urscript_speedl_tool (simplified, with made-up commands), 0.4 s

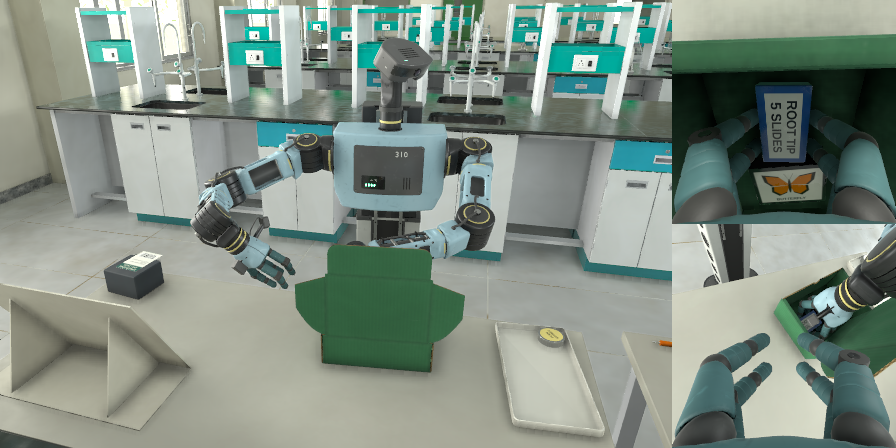R -135 586 1035, 61 76 24, 67 -33 -66, 28, tips 19 -22 131, 19 22 131, -19 22 131, -19 -22 131. L 46 752 1019, 0 100 -1, 18 1 98, 45, tips 19 30 131, 19 -31 131, -19 -30 131, -19 31 131. Base. Camera 771, 0 40 92, 100 1 0

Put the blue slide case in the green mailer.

right: speedl(in_tool([0.000, 0.000, 0.000, 0.00, 0.00, 0.00]), a=5)
right: rq_move(192)
right: set_thumb([0.000, 0.000, 0.000])
right: set_index([0.000, 0.000, 0.000])
right: set_middle([0.000, 0.000, 0.000])
right: set_ring([0.000, 0.000, 0.000])
left: speedl(in_tool([-0.005, 0.000, -0.001, 0.00, 0.00, 0.00]), a=5)
left: rq_move(187)
left: set_thumb([0.000, 0.000, 0.000])
left: set_index([0.000, 0.000, 0.000])
left: set_middle([0.000, 0.000, 0.000])
left: set_ring([0.000, 0.000, 0.000])
set_base([0.000, 0.000, 0.000])
